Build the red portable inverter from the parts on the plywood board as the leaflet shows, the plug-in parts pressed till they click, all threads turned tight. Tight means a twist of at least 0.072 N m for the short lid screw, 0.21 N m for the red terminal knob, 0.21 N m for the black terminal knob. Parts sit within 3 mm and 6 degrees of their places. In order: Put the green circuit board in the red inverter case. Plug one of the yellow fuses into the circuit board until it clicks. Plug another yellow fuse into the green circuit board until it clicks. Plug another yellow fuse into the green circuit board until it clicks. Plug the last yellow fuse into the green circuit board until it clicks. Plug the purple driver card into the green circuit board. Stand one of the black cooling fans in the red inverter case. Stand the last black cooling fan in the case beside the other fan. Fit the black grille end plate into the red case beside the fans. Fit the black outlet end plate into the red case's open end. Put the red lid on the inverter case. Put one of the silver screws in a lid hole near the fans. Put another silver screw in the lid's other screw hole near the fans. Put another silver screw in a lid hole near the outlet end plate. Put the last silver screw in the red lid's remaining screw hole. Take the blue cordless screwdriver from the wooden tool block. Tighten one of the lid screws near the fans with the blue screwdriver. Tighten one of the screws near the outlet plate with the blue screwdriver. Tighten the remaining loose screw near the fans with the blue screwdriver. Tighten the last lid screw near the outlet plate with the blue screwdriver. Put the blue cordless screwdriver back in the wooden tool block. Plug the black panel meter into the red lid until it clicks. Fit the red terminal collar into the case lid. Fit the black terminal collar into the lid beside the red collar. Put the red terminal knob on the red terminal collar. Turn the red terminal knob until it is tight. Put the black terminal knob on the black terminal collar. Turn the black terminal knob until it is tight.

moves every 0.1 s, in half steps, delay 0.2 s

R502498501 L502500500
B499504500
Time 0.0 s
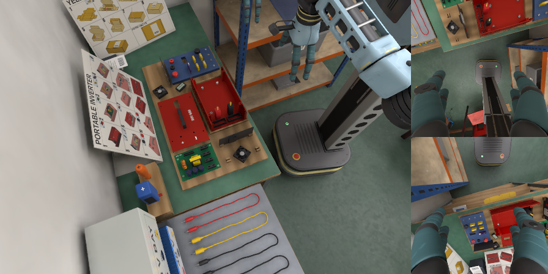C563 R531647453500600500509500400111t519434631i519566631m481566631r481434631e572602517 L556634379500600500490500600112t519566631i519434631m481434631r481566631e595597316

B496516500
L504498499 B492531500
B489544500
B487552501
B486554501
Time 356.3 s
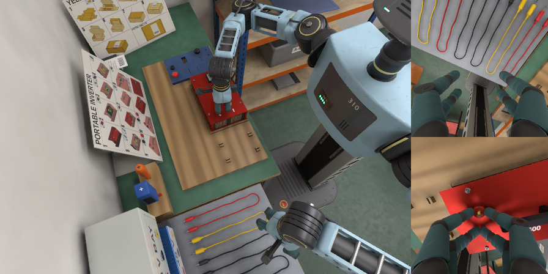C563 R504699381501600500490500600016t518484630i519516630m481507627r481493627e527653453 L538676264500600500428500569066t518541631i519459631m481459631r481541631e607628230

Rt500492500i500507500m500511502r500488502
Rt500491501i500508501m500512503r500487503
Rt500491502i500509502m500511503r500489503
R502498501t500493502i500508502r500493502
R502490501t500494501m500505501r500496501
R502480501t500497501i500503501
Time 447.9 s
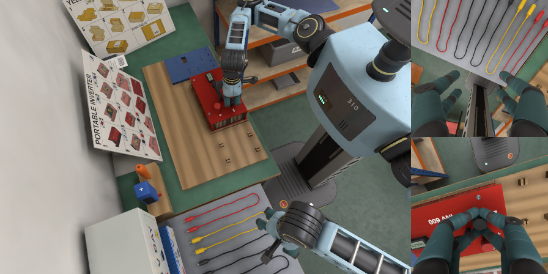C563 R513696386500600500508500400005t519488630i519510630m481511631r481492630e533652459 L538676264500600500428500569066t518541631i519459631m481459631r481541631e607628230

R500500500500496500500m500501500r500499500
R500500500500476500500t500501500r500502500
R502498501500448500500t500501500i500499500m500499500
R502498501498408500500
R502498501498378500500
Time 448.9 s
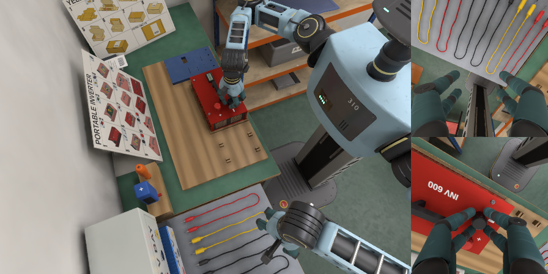C563 R513696386500600500583500444012t518486631i519514631m481514631r481485631e533652459 L538676264500600500428500569066t518541631i519459631m481459631r481541631e607628230

R502498501500350500500
R502500501498350500500
R502500501498350500500
R502500501498350500500e500492500
R502498500499350502500
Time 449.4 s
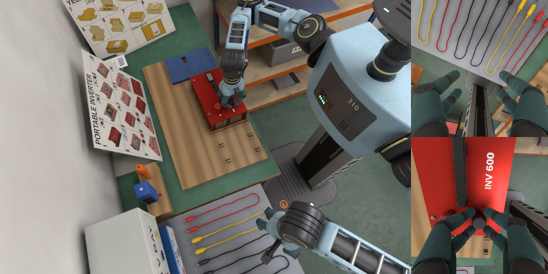C563 R513696386501600500581499559012t518486631i519514631m481514631r481485631e533652459 L538676264500600500428500569066t518541631i519459631m481459631r481541631e607628230

R502498500499350502500
R502500500498352500500
R502500501500352500500
R502500501500350500500
R500498502500350500500
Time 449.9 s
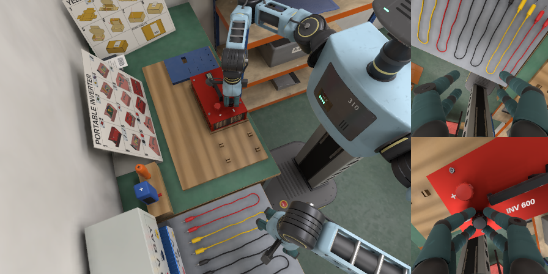C563 R513696385500600500483500598012t518486631i519514631m481514631r481485631e533651459 L538676264500600500428500569066t518541631i519459631m481459631r481541631e607628230

R500500500498350500500
R500500500498350500500
R502500501498350500500
R502498501500350500500
R502498501500350500500t500505500i500495500m500495500r500506500
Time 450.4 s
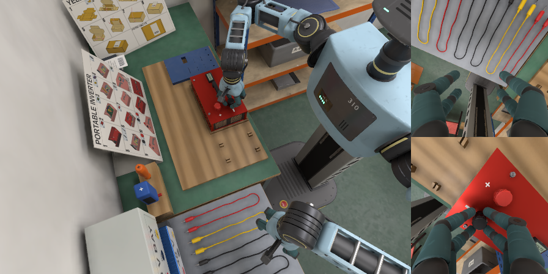C563 R513696386500600500408501538011t518486631i519514631m481514631r481485631e533651459 L538676264500600500428500569066t518541631i519459631m481459631r481541631e607628230

R502498500500350500500
R502500500500354500500t500506500i500494500m500495500r500506500e498496500
R502500500500376500500t500506500i500494500m500495500r500506500
R502500501500408500500t500505500i500494500m500499500r500501500
R502498501500466500500t500506497i500490496m500491496r500511495
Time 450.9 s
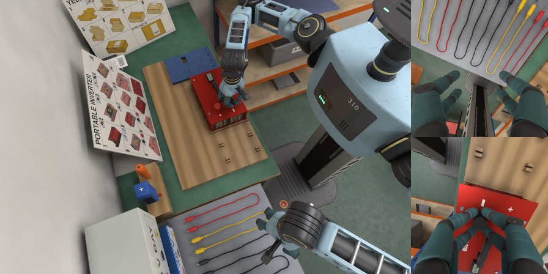C563 R513696386501600500425500434003t518491631i519510631m481510631r481490632e533651459 L538676264500600500428500569066t518541631i519459631m481459631r481541631e607628230

R502498500500524500500t500517490i500474484m500475485r500527484
R502500500500584500500t500525483i500463471m500464473r500537472
R502498500500622500500t500521487i500468477m500469479r500532478
R502498501500642500500t499520487i500467475m500470477r500532475
R502498500500648500500t499521485i500464470m500467473r500535471
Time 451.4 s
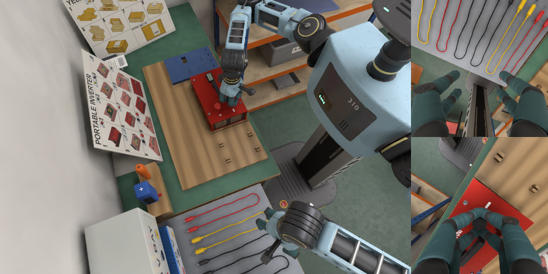C563 R513696386501600500439501421000t519498629i519504630m481503629r481497630e533651459 L538676264500600500428500569066t518541631i519459631m481459631r481541631e607628230

R502498500500650500500t499522485i500462468m500466471r500536469
R502498500500650500500i500462467
R502498500500650500500r500537468
R502498500500650500500
R502498500502650501500e496496499
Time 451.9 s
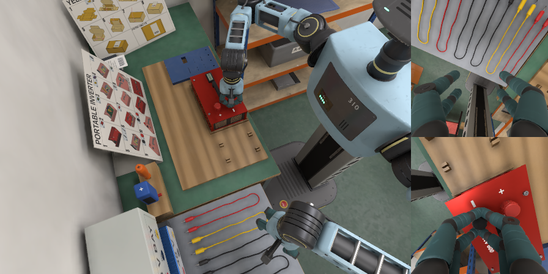C563 R513696386501600500404501528000t520499628i519506631m481501628r481496631e533651459 L538676264500600500428500569066t518541631i519459631m481459631r481541631e607628230

R502498501502650501500i500460466
R502498501502650500500m500467472
R502498501500650500500
R502498501500650500500
R502498501500650502500r500539466
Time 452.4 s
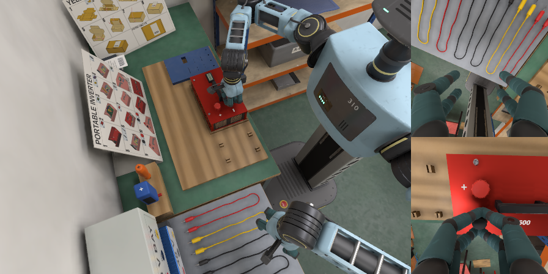C563 R513696386500600500472500596000t520501627i519506632m481501628r481495631e533651459 L538676264500600500428500569066t518541631i519459631m481459631r481541631e607628230

R502498500500650500500
R502498500500650500500
R502498501500650500500
R502498501502650500500m500469473
R502498501502650500500
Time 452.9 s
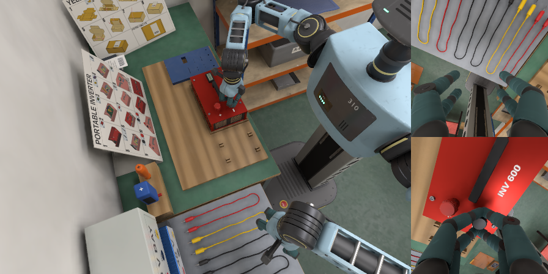C563 R513696386500600499574500567000t520501627i519508632m481500627r481494632e533651459 L538676264500600500428500569066t518541631i519459631m481459631r481541631e607628230

R502498501500650500500r500541465
R502498501500650500500m500469474
R502498501500650500500
R502498501500650498500
R502498501500646500500t499520487i500459466r500541466
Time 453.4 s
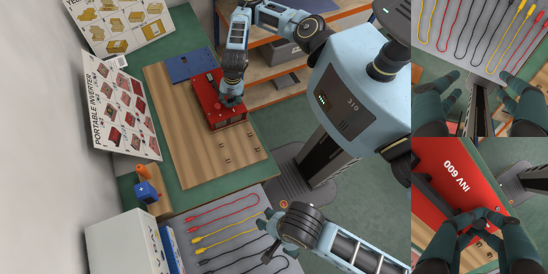C563 R513696385500600500593500463000t520501627i519508632m481500627r481492632e533652459 L538676264500600500428500569066t518541631i519459631m481459631r481541631e607628230

R502498501500624500500t499512492i500467476m500478484r500533476
R502498501500596500500t499497500i500488491m500497497r500512491
R502498501500558500500t499486504i500504498m500513503r500496498
Rt499486504i500506499m500514504r500494499
Rm500514504r500491501
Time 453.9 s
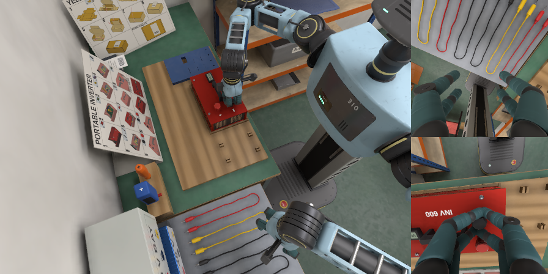C563 R513696385500600500520500402000t520500627i519508632m481500627r481492632e533653458 L538676264500600500428500569066t518541631i519459631m481459631r481541631e607628230

Rt499494501i500505500m500512503r500493501
R502500500500500500500i500502500m500505501r500497500
Rt500499500m500501500r500499500
hold
R502498501500496500500m500498499
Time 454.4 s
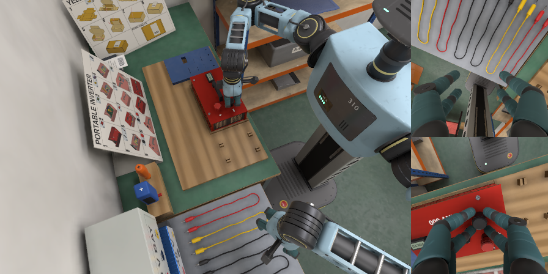C563 R513696386500600500508500400012t518485631i519514631m481516631r481485631e533653458 L538676264500600500428500569066t518541631i519459631m481459631r481541631e607628230

R502498501500476500500m500498500e501494504
R502498501498448500500m500499500
R502500501498408500500
R502500501500378500500
R500500502500358500500
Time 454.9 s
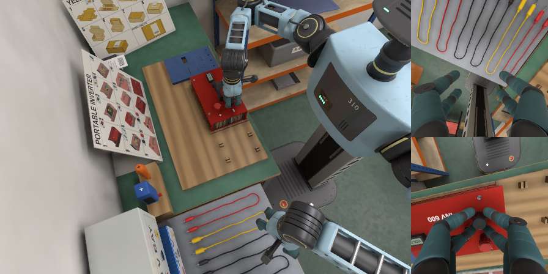C563 R513696386501600500520500402013t519485631i519514631m481515631r481485631e533652459 L538676264500600500428500569066t518541631i519459631m481459631r481541631e607628230

R500500500500352500500
R502498500498350500500
R504498499499350502500
R502498501499350502500
R502500501500352502500
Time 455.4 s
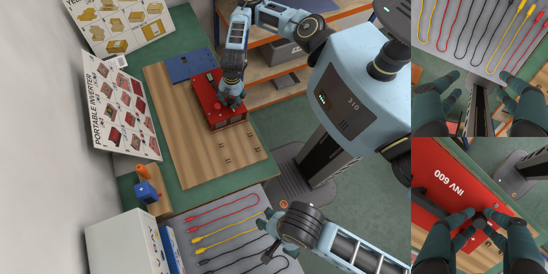C563 R513696386501600500593499464013t519485631i519514631m481515631r481486631e533652459 L538676264500600500428500569066t518541631i519459631m481459631r481541631e607628230

R500500502500352500500t500500501
R502500500500350500500
R502498500500350500500
R502498501500350500500
R502498501498350500500
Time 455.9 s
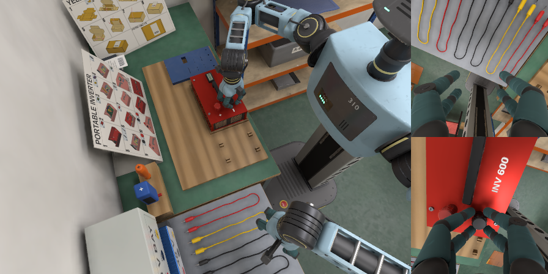C563 R513696386500600500566500575012t519485631i519514631m481515631r481486631e533652459 L538676264500600500428500569066t518541631i519459631m481459631r481541631e607628230

R502500501498350500500e500490502
R502500501498350500500
R502500501500350500500
R500498500498350500500
R500500500498350500500
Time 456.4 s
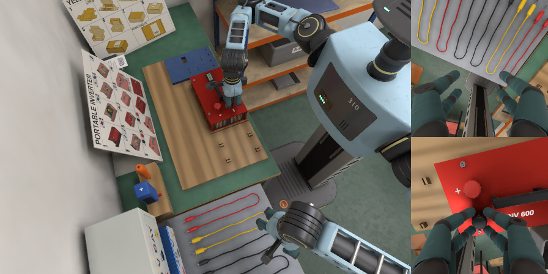C563 R513696386501600500472500596012t519486632i519514631m481515631r481486631e533651459 L538676264500600500428500569066t518541631i519459631m481459631r481541631e607628230

R500498500498352500500
R502500501500352500500
R502498501500350500500
R502500500500350500500t500506499i500495500m500495500r500504500
R502500500498350500500
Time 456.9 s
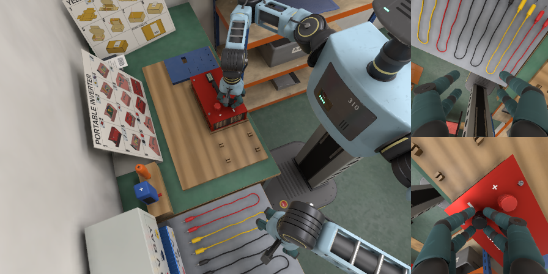C563 R513696386500600500400500506012t519486632i519514631m481514631r481486631e533651459 L538676264500600500428500569066t518541631i519459631m481459631r481541631e607628230

R502500500500354500500t500506500m500495500r500504500
R502498501500376500500t500504500i500495500m500495500r500505500
R502498501500408500500t500504500i500495500m500495500
R502498500500466500500t500504500m500495500r500505500
R502500500500524500500i500500499r500505500
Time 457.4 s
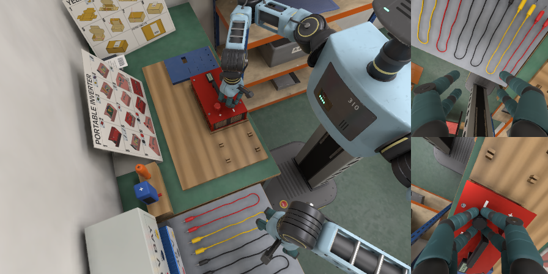C563 R513696386500600500438500421001t519492631i519509631m481509631r481490631e533651459 L538676264500600500428500569066t518541631i519459631m481459631r481541631e607628230

R502500500500580500500t500510495i500483491m500484492r500516492
R502500501500618500500t500520487i500469479m500470479r500530480
R502500501500638500500t500528480i500459467m500459466r500539467
R504498501500644500500t499525482i500463470m500463468r500535470e500494500
R504498501500646500500
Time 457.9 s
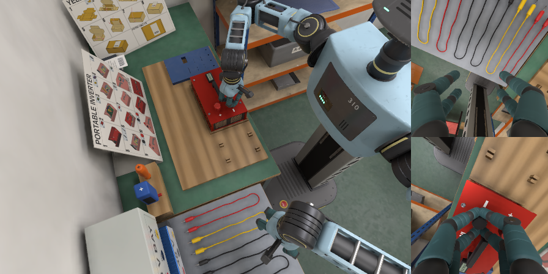C563 R513696386501600500418500442000t520497629i519503629m481503630r481497629e533651459 L538676264500600500428500569066t518541631i519459631m481459631r481541631e607628230

R504498501500646500500r500534471
R502498500500646500500i500463469
R502498500500646500500
R502498500500646500500i500462468
R502498501500646500500
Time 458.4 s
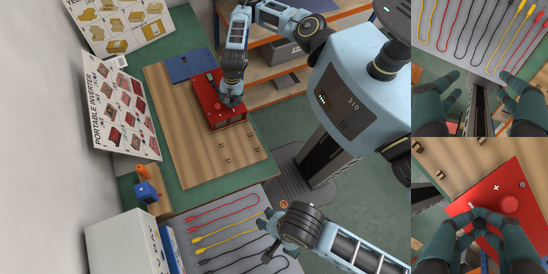C563 R513696386501600500411501545000t520497629i519504630m481504631r481499628e533651459 L538676264500600500428500569066t518541631i519459631m481459631r481541631e607628230

R502498501502646500500m500461466
R502498501502646500500
R502498501502646500500
R502498501500646500500
R502500501500646500500
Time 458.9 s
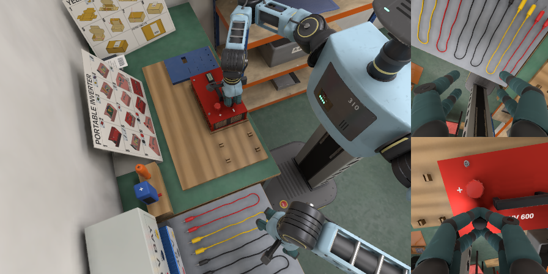C563 R513696385501600500487500599000t520498629i519505631m481505631r481499628e533651459 L538676264500600500428500569066t518541631i519459631m481459631r481541631e607628230

R502500501500646500500
R502500501502646500500i500461466e495498497
R505498503502646500500r500532473
R505498503502646500500m500459464
R504498501500642500500
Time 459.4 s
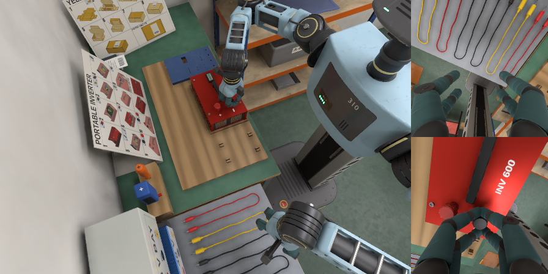C563 R513696385500600500582500558000t520498629i519506632m481507632r481500628e533652459 L538676264500600500428500569066t518541631i519459631m481459631r481541631e607628230

R504498501500622500500
R504498501500594500500
R504498501500556500500
hold
hold
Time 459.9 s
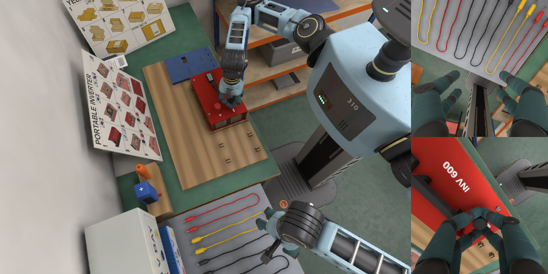C563 R513696386500600500592500461000t520498629i519506632m481507633r481500628e533652459 L538676264500600500428500569066t518541631i519459631m481459631r481541631e607628230

hold
hold
R504498501500522500500
R504498501500542500500
R504498501500558500500
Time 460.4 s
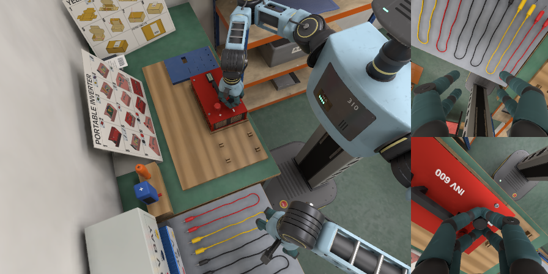C563 R513696386500600500588500452000t520498629i519506632m481507633r481500628e533652459 L538676264500600500428500569066t518541631i519459631m481459631r481541631e607628230

R504498501500560500500m500460465
R504498501500542500500
R504498499500522500500
hold
Rm500458464
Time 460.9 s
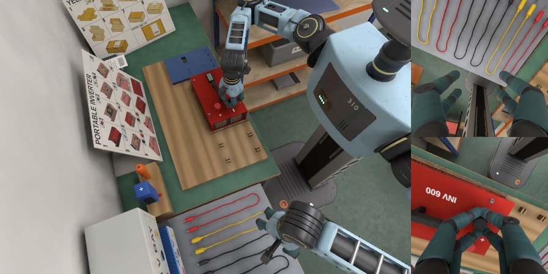C563 R513696386500600500567500426000t520497629i519506631m481507632r481501627e533652459 L538676264500600500428500569066t518541631i519459631m481459631r481541631e607628230

hold
R504498499500504500500
R504498499500522500500
R504498501500542500500
R504498501500556500500
R504498501500558500500r500530475
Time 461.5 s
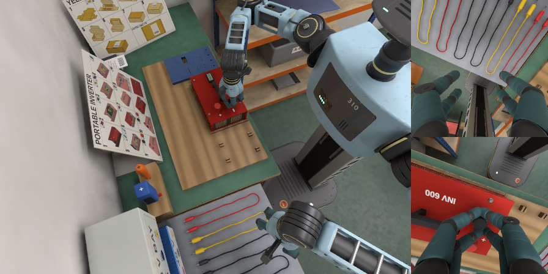C563 R513696386501600500560500420000t520498629i519506631m481508633r481501627e533652458 L538676264500600500428500569066t518541631i519459631m481459631r481541631e607628230

R504498499500542500500
hold
R504498501500508502500
hold
hold
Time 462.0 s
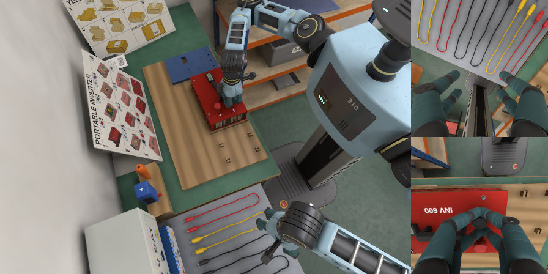C563 R513696386501600500534500406000t520498629i519506631m481508633r481501627e533652458 L538676264500600500428500569066t518541631i519459631m481459631r481541631e607628230

hold
R504498501498500500500t499524484i500461467m500458465r500529476
Rt499517489i500469477m500466475r500521485
Rt499501498i500490492m500487491r500501498
Rt499490502i500506499m500504498r500486504
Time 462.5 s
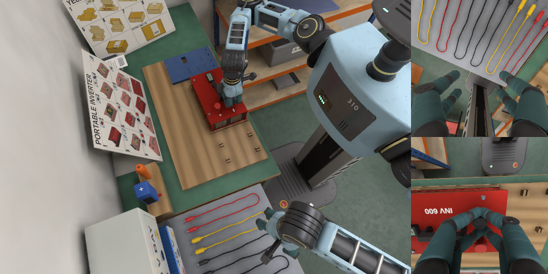C563 R513696386500600500533500405000t520497629i519506631m481508633r481501627e533652459 L538676264500600500428500569066t518541631i519459631m481459631r481541631e607628230

Rt499489502i500508500m500505498r500484504
Ri500508501m500504499r500484505
Rt499493502r500483505
Rt499494501r500483505
R500498510500496500500r500481505
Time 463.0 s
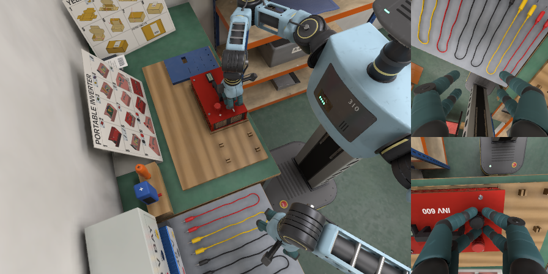C563 R513696384500600500533500405010t519487631i519513631m481514631r481496627e533652458 L538677263500600500428500569066t518541631i519459631m481459631r481541631e607628230

R502492508500478500500t499498500r500481505
R500482502500452500500t500501500r500491502
R500474500500416500500t500502500r500493502
R498472500500388500500t500495500i500507500m500507500r500489501
R500476500500372500500t500490500i500511500m500511500r500493499
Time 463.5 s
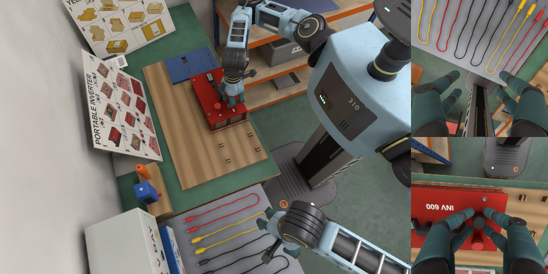C563 R513694386500600500547500412014t518484631i519514631m481514631r481480632e533652459 L539676264500600500428500569066t518541631i519459631m481459631r481541631e607628230

R501480498500366500500t500491500r500497499
R503488495500366500500r500501499
R504494493500366500500r500502499
R508498492500366500500
R511500493498364500500e494494493
